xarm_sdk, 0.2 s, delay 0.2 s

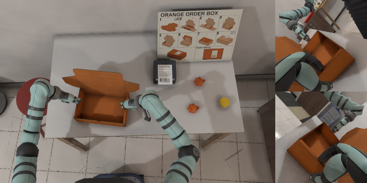R 512 -135 91, 8 0 -100, 18 98 2, 36, tips 13 15 104, 17 63 105, 3 63 104. L 556 156 91, 7 -2 -100, 12 99 -1, 36, tips 13 -15 104, 16 -64 104, 3 -63 104. Base. Camera 150 -192 1326, 34 1 -94, -3 -100 -3
right.set_servo_cartesian([512.4, -134.9, 90.7, 178.9, 4.3, 169.3])
right.set_gripper_position(379)
right.move_thumb(12.6, 14.7, 104.4)
right.move_index(16.5, 63.4, 104.5)
right.move_middle(3.2, 62.9, 104.0)
left.set_servo_cartesian([555.7, 155.7, 90.7, -179.1, 3.9, 173.2])
left.set_gripper_position(375)
left.move_thumb(12.6, -15.0, 104.1)
left.move_index(16.4, -63.6, 104.3)
left.move_middle(3.1, -62.6, 103.8)
base.move(0.0, 0.0, 0.0)

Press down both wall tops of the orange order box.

right.set_servo_cartesian([512.2, -137.8, 72.4, 180.1, 3.9, 169.5])
right.set_gripper_position(384)
right.move_thumb(13.0, 15.0, 103.9)
right.move_index(18.5, 63.6, 105.6)
right.move_middle(3.4, 63.4, 104.9)
left.set_servo_cartesian([556.0, 158.4, 72.4, -180.1, 3.2, 173.1])
left.set_gripper_position(383)
left.move_thumb(12.8, -15.0, 104.2)
left.move_index(18.6, -63.5, 105.5)
left.move_middle(3.3, -64.7, 106.0)
base.move(-0.1, 0.0, 0.0)
